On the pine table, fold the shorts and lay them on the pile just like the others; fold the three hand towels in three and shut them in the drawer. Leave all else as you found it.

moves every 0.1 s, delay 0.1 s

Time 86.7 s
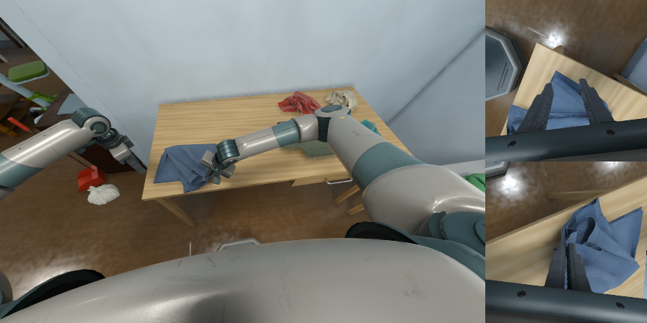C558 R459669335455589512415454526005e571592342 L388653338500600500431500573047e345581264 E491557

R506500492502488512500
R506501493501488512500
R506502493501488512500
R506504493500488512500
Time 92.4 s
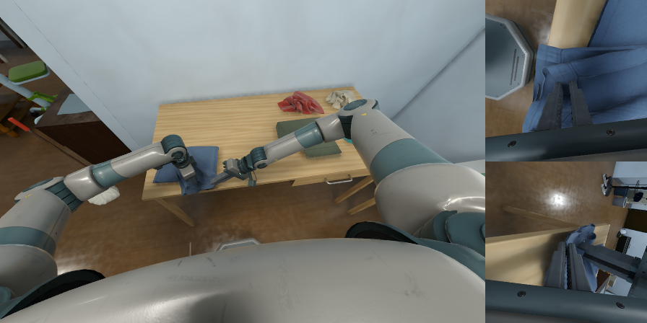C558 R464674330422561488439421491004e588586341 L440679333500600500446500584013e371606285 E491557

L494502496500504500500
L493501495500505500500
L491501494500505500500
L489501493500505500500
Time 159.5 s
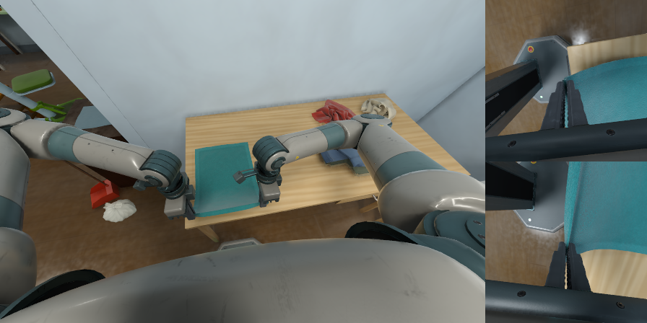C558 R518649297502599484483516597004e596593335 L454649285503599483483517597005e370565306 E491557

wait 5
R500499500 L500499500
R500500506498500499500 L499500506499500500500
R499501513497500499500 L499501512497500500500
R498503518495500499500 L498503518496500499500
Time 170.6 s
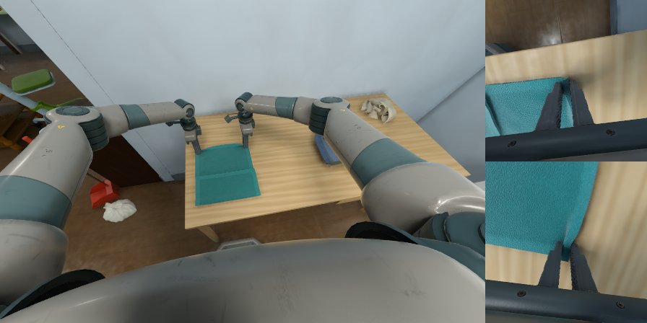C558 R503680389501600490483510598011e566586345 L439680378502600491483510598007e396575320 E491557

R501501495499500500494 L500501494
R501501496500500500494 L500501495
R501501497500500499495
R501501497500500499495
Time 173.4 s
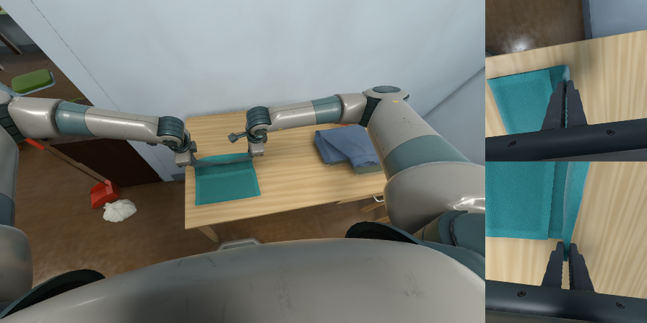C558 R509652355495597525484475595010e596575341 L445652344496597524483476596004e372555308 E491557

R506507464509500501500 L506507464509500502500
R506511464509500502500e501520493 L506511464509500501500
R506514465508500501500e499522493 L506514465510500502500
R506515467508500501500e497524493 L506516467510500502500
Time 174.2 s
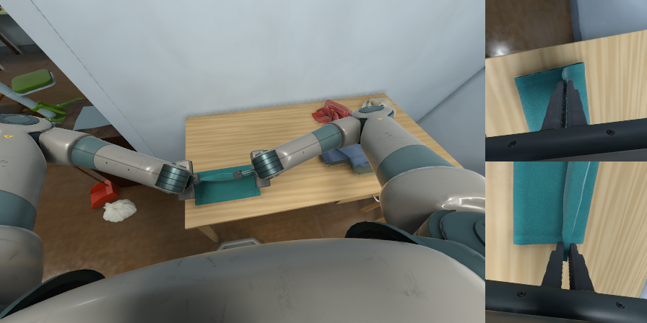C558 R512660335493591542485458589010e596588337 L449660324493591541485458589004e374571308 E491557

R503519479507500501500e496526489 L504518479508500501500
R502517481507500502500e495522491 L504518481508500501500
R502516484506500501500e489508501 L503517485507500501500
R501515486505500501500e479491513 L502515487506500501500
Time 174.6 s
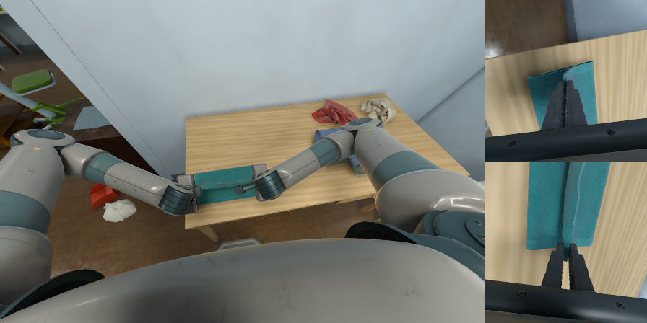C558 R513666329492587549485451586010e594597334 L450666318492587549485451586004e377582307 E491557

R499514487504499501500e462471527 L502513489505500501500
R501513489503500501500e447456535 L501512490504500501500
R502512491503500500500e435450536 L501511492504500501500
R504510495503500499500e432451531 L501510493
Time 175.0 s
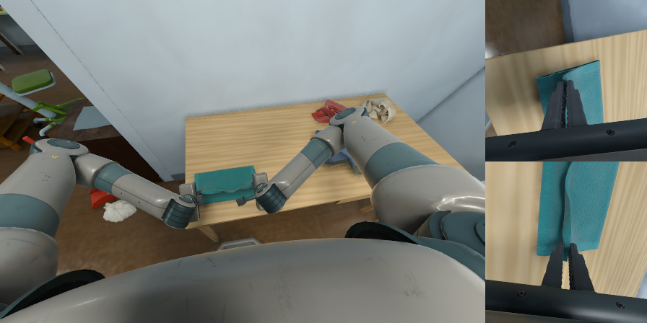C558 R513670325490584553486446583010e584592339 L450670315491584553486446583004e380589305 E491557

R504506498502500499500e448463520 L501507495503500500500
Re469477511
hold
R502500499
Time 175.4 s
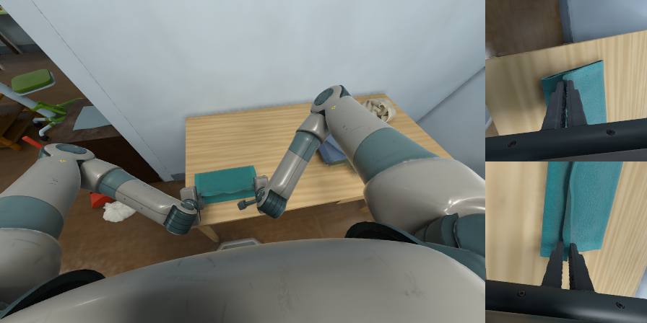C558 R514673325490583555486444582010e568580347 L451673313491583555486444582004e381593304 E491557

hold
hold
R500499499500500500514 L500499499500500500520
hold
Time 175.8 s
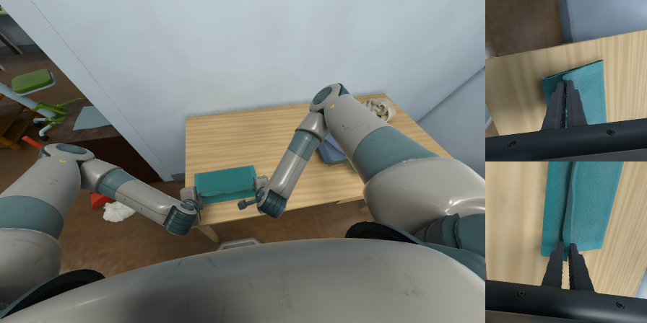C558 R514673325490583555486444582017e566579347 L451673313491583555486444582004e381593304 E491557

hold
hold
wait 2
L501499499499500500500
R501499495497500499500e511501499 L501499496496500500500
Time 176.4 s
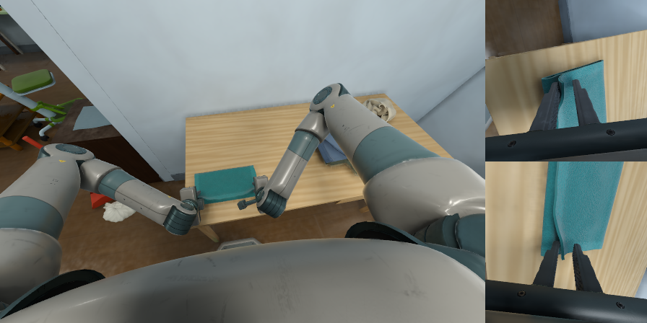C558 R514673325490583555486444582024e566579347 L451672313491583555486444582024e381593304 E491557

R502500491492500499500e522501497 L502499492492500499500
R503500487488500498500e531502495 L503500488488500498500
R503500485485500498500e535502494 L503500485485500497500
R503501483483500497500e535503493 L503501483483500497500
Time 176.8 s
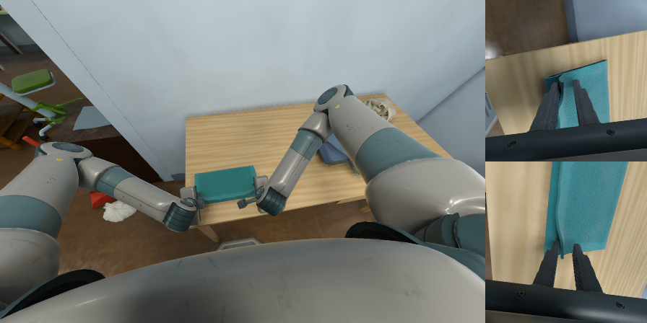C558 R515673323492586550485450585024e571579347 L451673312492586550485450585024e380591304 E491557

R503502482482500497500e533503493 L503502481482500497500
R503502480482500497500 L504502480482500497500
R504502479482500498500 L504502478482500497500
R504502478482500498500 L504501478481500497500e494482503
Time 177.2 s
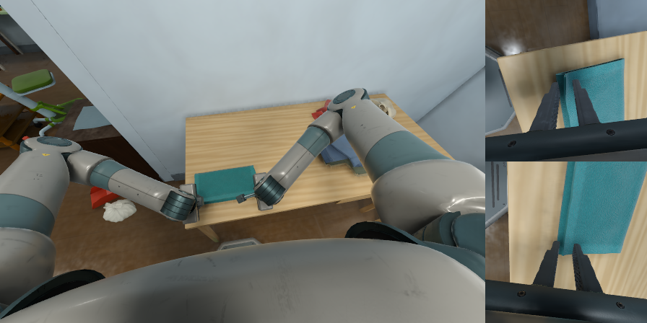C558 R515673318495594533484467593024e580580345 L452673306494594533484467593024e377586305 E491557

R504501478481500497503 L504501477481500497500e494482503
R503496480481500497500 L504496480482500497500
R502490483482500497503 L503490484483500497506
R501479489484500498500 L502479490484500497500
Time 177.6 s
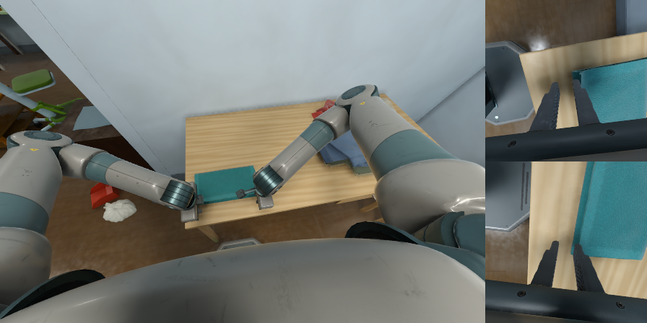C558 R517674311498599514483486598027e584577345 L453674300497599514483486598024e376581306 E491557

R501469496487500498504 L501470496486500497504
R499461505489500498500e508456507 L500461505489500498500
R498458511491500499500 L499458511491500498500
R497467511 L498467511
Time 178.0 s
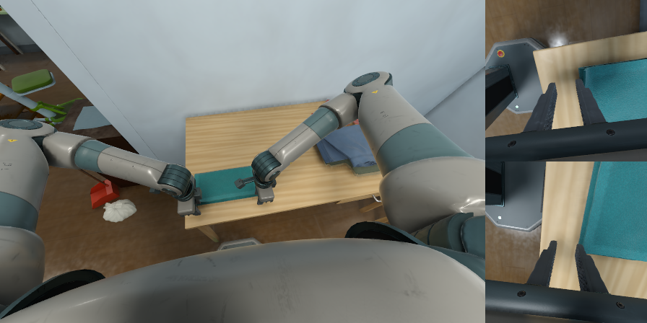C558 R517667309500600498483502598033e586567346 L453667298500600498483502599034e373572307 E491557

L499480507
L500491502
R500496500
hold
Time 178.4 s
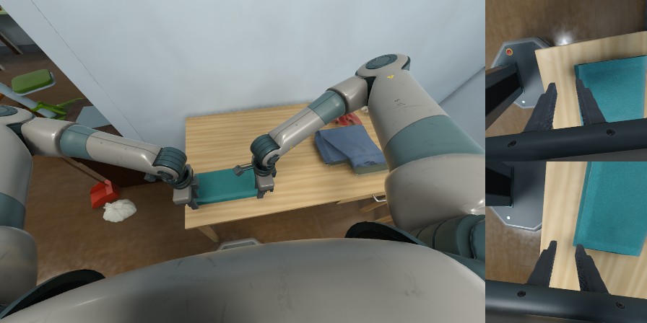C558 R516658312501600493483507598033e588559347 L453658301502600493483507598034e372564307 E491557

hold
R513493510501500500503 L494493507501500500503
R526487521501500500506 L487487515501500500505
R537481530502500500500 L482481521502500501500
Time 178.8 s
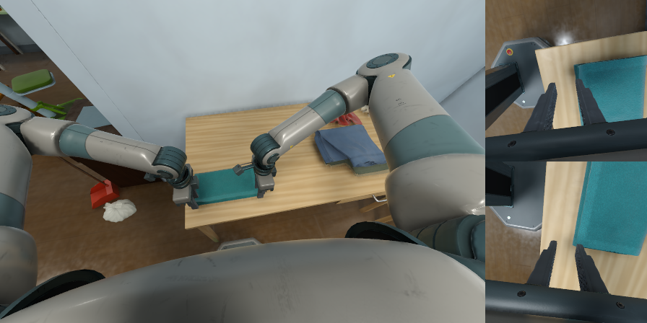C558 R517658313501600493483507598033e589558347 L452658301502600493483507598037e371564307 E491557

R542479534502500500500e551470481 L480479523502500501503e484475489
R543478535502500500500e550470478 L479478524e484475488
R542478536502500500505e548472476 L478478525502500500500e484476486
R542478535502500500500e547475474 L478478525502500500500e485477487
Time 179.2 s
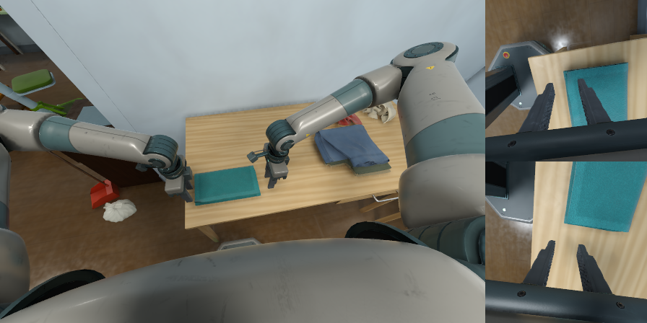C558 R528652323501600495483505598039e604550342 L446652308501600495483505598042e366557304 E491557

R542478535503500500503e545479472 L479477525503500500505
R542478535e541480472 L479477525
R543478535503500500500 L479477525503500501503
R543478535 L478478525
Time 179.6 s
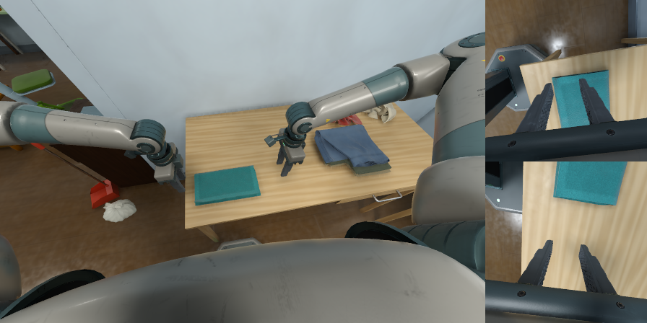C558 R541645334500600497483503598047e619543333 L440645316501600497483503599047e361550299 E491557

R540479534502500500500 L479479523502500501500
R529484525 L485484517
R517490514501500500503
L496496503501500500500
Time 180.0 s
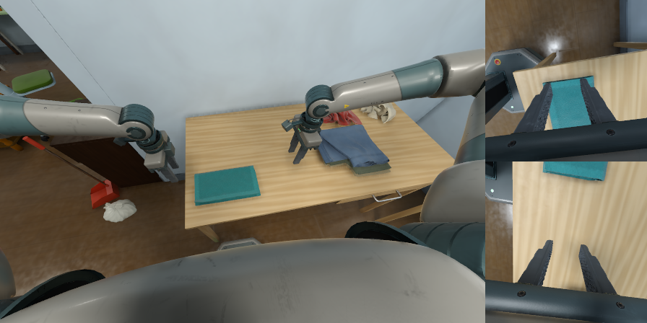C558 R554640345499600499483501598047e629539324 L433639324500600499483501599050e358545295 E491557

hold
hold
hold
hold
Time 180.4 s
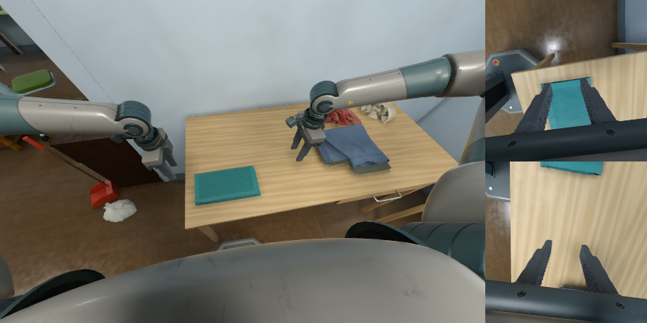C558 R555639346500600500483500598050e631539323 L432638325500600500483500599050e357544294 E491557

hold
B500496500
B500485500
B500470500
B499456501
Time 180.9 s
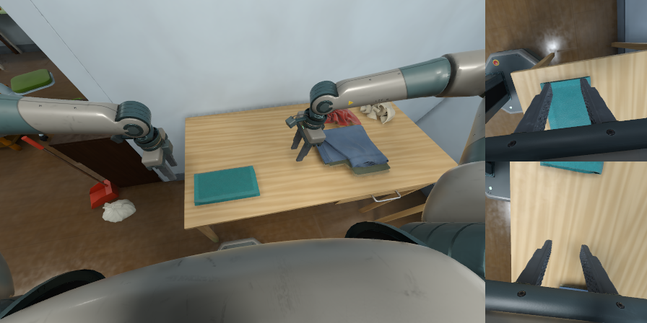C558 R556638347500600500483500598050e632539323 L433639325501600500483500599050e359544295 E491557

B499446500
B499442500
B500444500
B500452501
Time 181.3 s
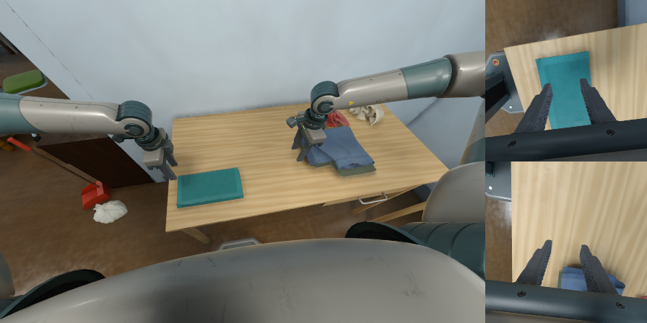C558 R556639346500600500483500599050e631539323 L433638325500600500483500599050e357544295 E491557

B500464500
B500479500
B500492500
B502494500
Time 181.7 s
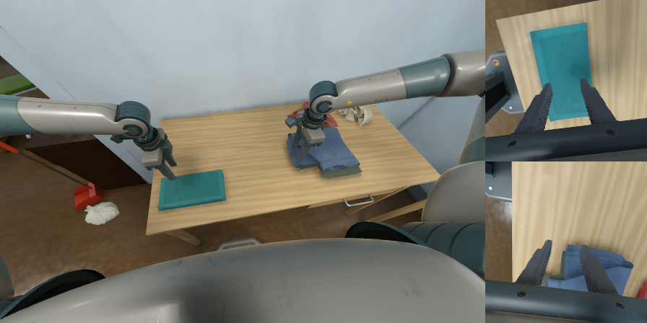C558 R554639346499600500483500598050e628538323 L431638325500600500483500599050e355544294 E491557

B504487500
B506477501
B508468500
B510460500
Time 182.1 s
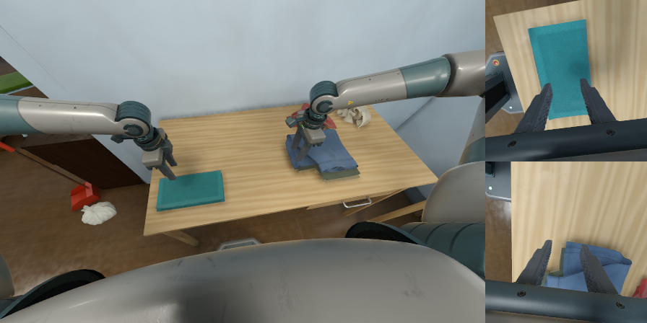C558 R556638347500600500483500598050e633539324 L433639325501600500483500599050e360544295 E491557

B512453500
B514447501
B516443501
B516439501
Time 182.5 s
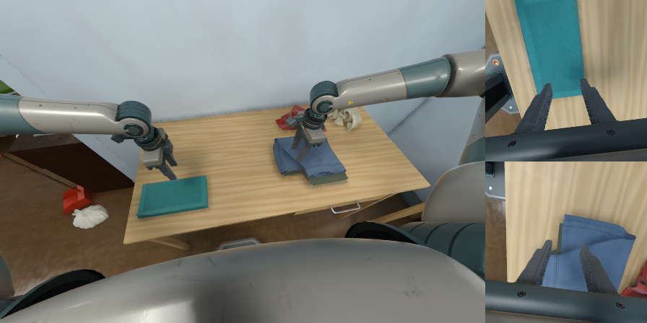C558 R556639347500600500483500598050e631539323 L432638325500600500483500599050e358544295 E491557

B517435501
B518432501
B519430501
B518430501
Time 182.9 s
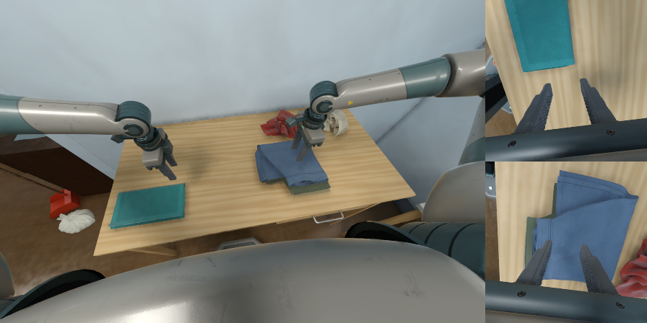C558 R556638347500600500483500598050e631539323 L432638325500600500483500599050e358544295 E491557

B518431501
B518433501
B517435501
B516438501
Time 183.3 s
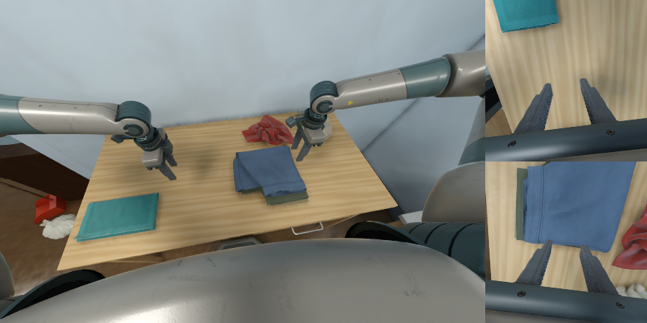C558 R555639346500600500483500598050e630539323 L432638325500600500483500599050e357544294 E491557

B515443501
B514448500
B512455500
B510462500
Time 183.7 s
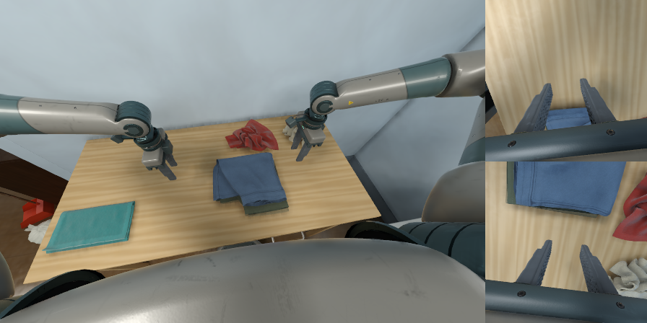C558 R555639346499600500483500598050e630538323 L432638325500600500483500599050e357544294 E491557

B508469501
B506477501
B504485500
hold
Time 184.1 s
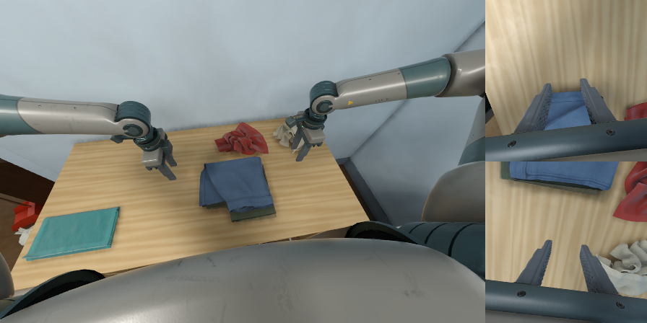C558 R555639346499600500483500598050e630538323 L432638325500600500483500599050e356544294 E491557

hold
hold
hold
hold
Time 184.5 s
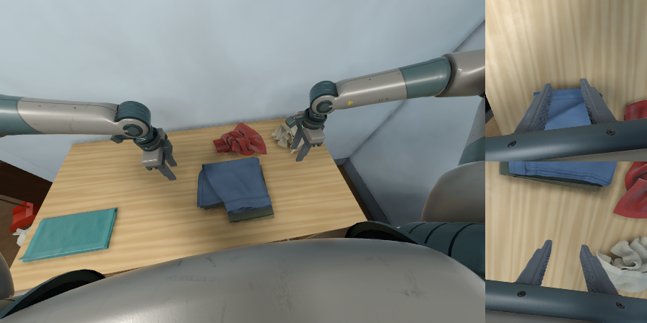C558 R555638346500600500483500598050e631538323 L432638325500600500483500599050e357544294 E491557

hold
B500497500
B500487500
B500472500
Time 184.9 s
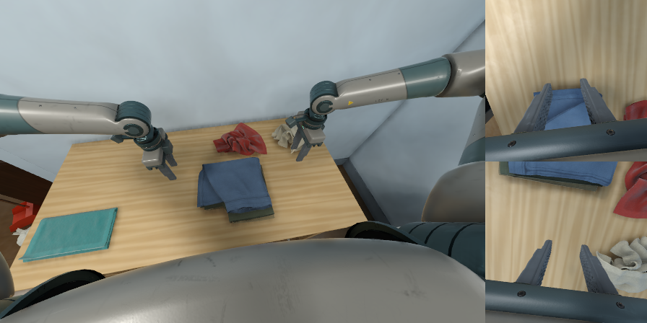C558 R556639346500600500483500598050e631539323 L432638325500600500483500599050e357544294 E491557

B500457501
B500447501
B500441500
B500441500
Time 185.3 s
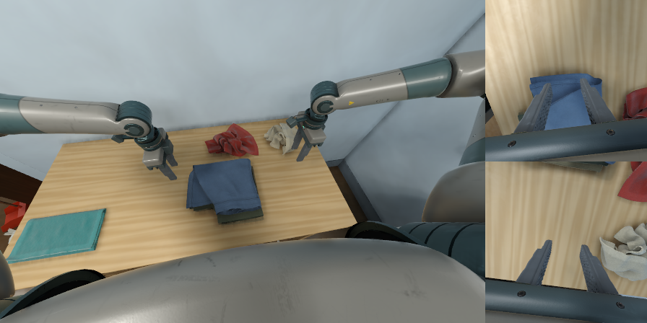C558 R557638347500600500483500598050e633539323 L433639325501600500483500599050e359544295 E491557

B500446500
B500456501
B500470500
B500485500
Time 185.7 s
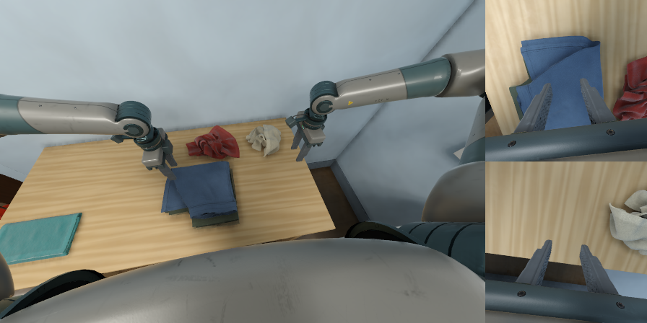C558 R555639346499600500483500598050e629538323 L432638325500600500483500599050e356544294 E491557

hold
hold
hold
hold
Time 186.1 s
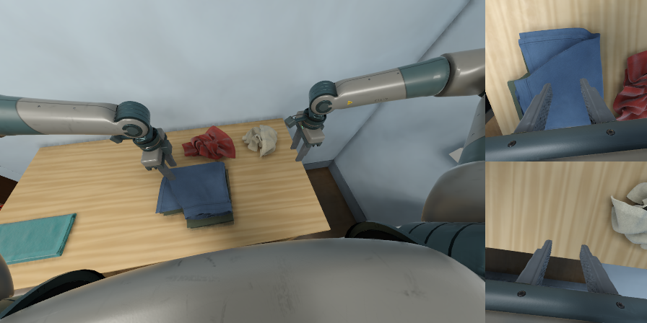C558 R555638346500600500483500598050e630538323 L432639325500600500483500599050e357544294 E491557

hold
hold
hold
hold
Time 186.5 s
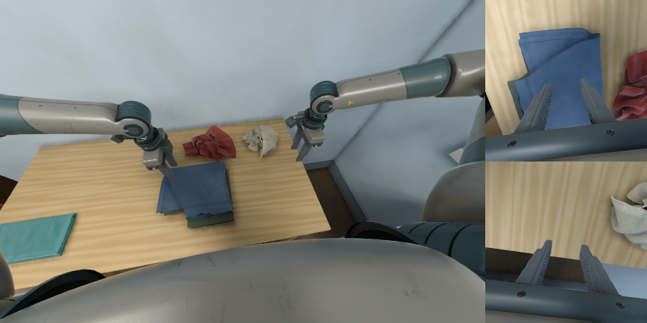C558 R555639346500600500483500598050e630539323 L432638325500600500483500599050e357544294 E491557

hold
hold
hold
R500499499
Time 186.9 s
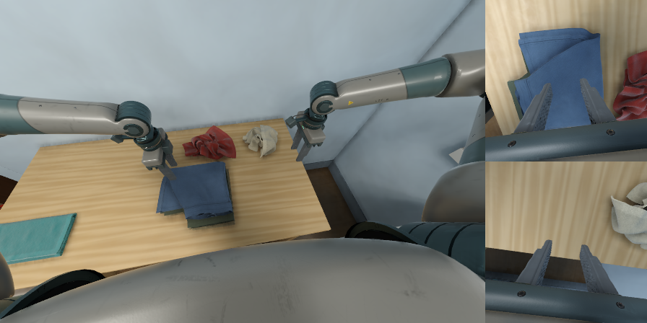C558 R556639346500600500483500598050e631539323 L432638325500600500483500599050e357544294 E491557

hold
hold
R492499502500505500500
R481499507500512500500
R471500511500518500500
